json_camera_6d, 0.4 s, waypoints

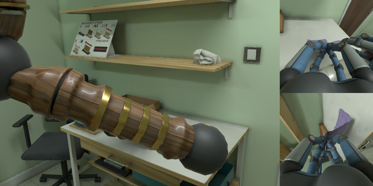R 1 142 1130, 35 9 93, -78 57 24, 3, tips 0 -11 178, 13 2 178, 0 11 178, -10 -1 178. L -76 127 1187, 90 17 41, 40 -70 -59, 2, tips 0 11 177, 11 3 176, -3 -11 176, -12 -1 176. Base. Camera 617, -4 -96 -28
{"right": {"position": [0.001, 0.142, 1.130], "rotation": [0.515, 0.815, -0.265, -0.784, 0.573, 0.238], "gripper": 0.003, "thumb": [0.000, -0.011, 0.178], "index": [0.013, 0.002, 0.178], "middle": [0.000, 0.011, 0.178], "ring": [-0.010, -0.001, 0.178]}, "left": {"position": [-0.076, 0.127, 1.187], "rotation": [-0.184, -0.696, 0.694, 0.405, -0.697, -0.592], "gripper": 0.002, "thumb": [0.000, 0.011, 0.177], "index": [0.011, 0.003, 0.176], "middle": [-0.003, -0.011, 0.176], "ring": [-0.012, -0.001, 0.176]}, "base": [0.000, 0.000, 0.000]}

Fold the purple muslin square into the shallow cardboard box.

{"right": {"position": [0.018, 0.089, 1.140], "rotation": [0.496, 0.815, -0.299, -0.793, 0.566, 0.226], "gripper": 0.000, "thumb": [0.000, 0.011, 0.163], "index": [-0.019, 0.000, 0.155], "middle": [0.000, -0.021, 0.154], "ring": [0.021, 0.000, 0.155]}, "left": {"position": [-0.059, 0.074, 1.196], "rotation": [-0.183, -0.675, 0.715, 0.433, -0.708, -0.558], "gripper": 0.000, "thumb": [0.000, -0.008, 0.164], "index": [-0.016, 0.000, 0.156], "middle": [0.000, 0.017, 0.155], "ring": [0.015, 0.000, 0.157]}, "base": [0.000, 0.000, 0.000]}
